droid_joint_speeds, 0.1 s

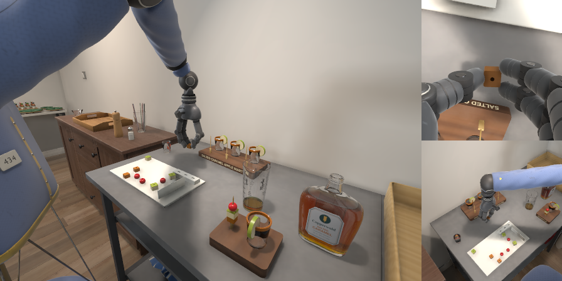R joints 126 11 -112 101 -69 32 51, 704 87 118, 0 1 -100, -61 79 1, 15, tips 0 -19 176, 15 18 178, -15 19 178. Torso joints 447. Base. Camera 529 -701 401, 31 90 -32, 95 -32 1

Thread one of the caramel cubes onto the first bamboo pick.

[0.00, -0.01, -0.19, -0.46, -0.12, 0.15, -0.33, 1.00, 0.000, 0.000, 0.000, 0.000, 0.000, 0.000, 0.000, 0.000, 0.000, -0.002, 0.000, 0.000, 0.00]
